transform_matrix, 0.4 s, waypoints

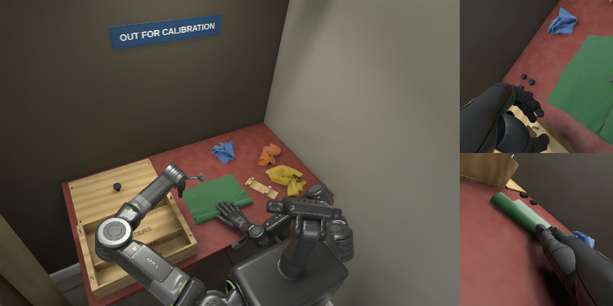R 428 -91 813, 42 6 -90, 90 12 43, 31, tips 55 103 75, 27 144 97, 4 153 102, -17 144 97, -40 124 83. L 547 90 1023, -8 3 -100, -90 42 8, 24, tips 15 -27 124, 24 -67 125, 7 -67 125, -10 -40 66, -21 -39 59. Base. Camera -194 369 2026, 60 -40 -69, -49 -87 9
right matrix: -0.135 0.896 0.423 0.428 0.991 0.121 0.059 -0.091 0.002 0.427 -0.904 0.813; gripper: 0.031; thumb: 0.055 0.103 0.075; index: 0.027 0.144 0.097; middle: 0.004 0.153 0.102; ring: -0.017 0.144 0.097; little: -0.040 0.124 0.083
left matrix: -0.423 -0.903 -0.076 0.547 -0.906 0.422 0.032 0.090 0.003 0.083 -0.997 1.023; gripper: 0.024; thumb: 0.015 -0.027 0.124; index: 0.024 -0.067 0.125; middle: 0.007 -0.067 0.125; ring: -0.010 -0.040 0.066; little: -0.021 -0.039 0.059
base: 0.000 0.000 0.000

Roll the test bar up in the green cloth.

right matrix: -0.136 0.898 0.419 0.433 0.991 0.121 0.063 -0.091 0.006 0.423 -0.906 0.811; thumb: 0.056 0.103 0.074; index: 0.026 0.143 0.096; little: -0.040 0.121 0.088
left matrix: -0.423 -0.903 -0.077 0.547 -0.906 0.422 0.032 0.090 0.003 0.083 -0.997 1.023; ring: -0.010 -0.040 0.065; little: -0.021 -0.039 0.060
